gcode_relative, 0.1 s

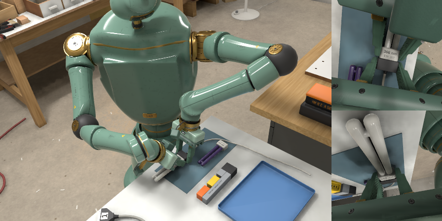R 430 141 823, -47 42 -78, -66 -75 0, 36. L 405 162 817, 19 -17 -97, -66 -75 0, 42. Camera 1162 264 1655, -76 -15 -63, -11 99 -9

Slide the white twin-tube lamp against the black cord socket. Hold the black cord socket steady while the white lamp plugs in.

T1 G91 G1 X2.0 Y-2.6 Z-0.1 A0.0 B0.0 C0.0 S0.0
T2 G91 G1 X0.0 Y0.0 Z0.0 A0.0 B0.0 C0.0 S31.4
